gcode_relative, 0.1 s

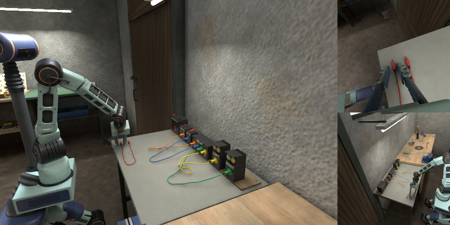R 363 175 24, 3 59 -81, 100 -5 1, 28. Base. Camera 250 -970 559, 33 89 -30, 93 -36 -3

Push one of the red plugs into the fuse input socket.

G91 G1 X0.0 Y0.0 Z0.0 A0.0 B0.0 C0.0 S27.8
